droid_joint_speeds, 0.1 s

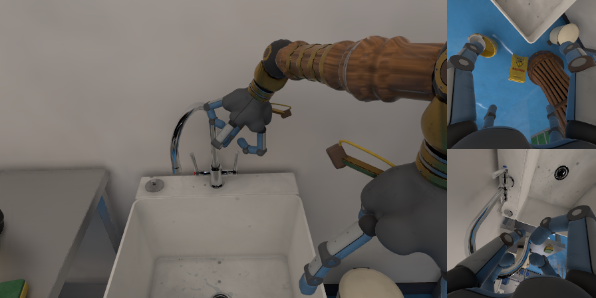R joints -23 96 106 96 115 58 37, 810 -512 1127, 47 -15 -87, 49 86 12, 15, tips 0 -1 179, 34 0 132, 0 34 132, -34 0 132. L joints 25 100 -88 109 -80 89 -6, 588 -20 1255, 0 0 -100, 0 -100 0, 195, tips 0 110 179, 110 0 179, 0 -110 179, -110 0 179. Torso joints 483. Camera 788 209 1641, 3 -80 -60, -100 -1 -4

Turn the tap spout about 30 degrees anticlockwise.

[-0.05, 0.10, -0.29, -0.56, -0.86, 0.12, 0.82, 0.92, 0.000, 0.000, 0.000, 0.000, 0.000, 0.000, 0.000, 0.000, 0.000, 0.000, 0.000, 0.000, 0.00, 0.00, 0.00, 0.01, 0.00, 0.00, 0.02, 0.00, 0.000, 0.000, 0.000, 0.000, 0.000, 0.000, 0.000, 0.000, 0.000, 0.000, 0.000, 0.000, 0.000]
